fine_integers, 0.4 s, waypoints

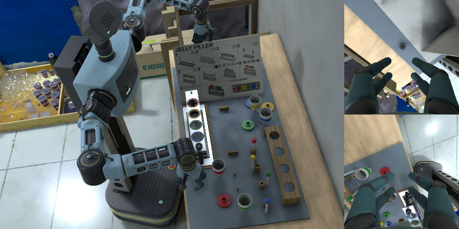R 461 -360 245, 0 -1 -100, -100 1 0, 27, tips 18 -22 131, 19 22 131, -19 22 131, -19 -22 131. L 321 451 185, 0 0 -100, -42 -91 0, 41, tips 19 29 131, 19 -29 131, -19 -29 131, -19 29 131. Base. Camera 764 -1027 1601, -27 56 -79, 96 26 -14
46097,-35950,24524,22075,-22301,64,2745,1835,-2171,13086,1857,2194,13069,-1857,2234,13110,-1857,-2223,13095,32149,45145,18522,30661,-6806,8,4090,1870,2856,13133,1857,-2854,13112,-1857,-2859,13146,-1857,2875,13145,0,0,0

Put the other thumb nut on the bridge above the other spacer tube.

46094,-35944,24518,22068,-22297,61,2735,1834,-2254,13066,1857,2185,13074,-1857,2244,13104,-1857,-2257,13103,31987,44718,2450,30668,-6824,57,4125,1871,2826,13149,1857,-2878,13113,-1857,-2857,13151,-1857,2874,13151,7,-12,0
